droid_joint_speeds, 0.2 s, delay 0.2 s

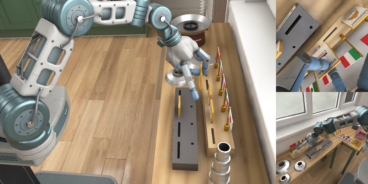R joints 40 -92 40 79 24 36 32, 621 250 141, 48 7 -87, 88 -1 48, 0, tips 0 6 147, 124 0 137, 0 24 158, -129 0 133. Torso joints 543. Camera 588 -527 729, -18 74 -65, 98 14 -10

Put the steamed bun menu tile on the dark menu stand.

[0.59, -0.27, -0.42, 0.67, -0.22, -0.29, -0.08, 1.00, 0.000, 0.000, 0.000, 0.000, 0.000, 0.000, 0.000, 0.000, 0.000, 0.000, 0.000, 0.000, 0.000]
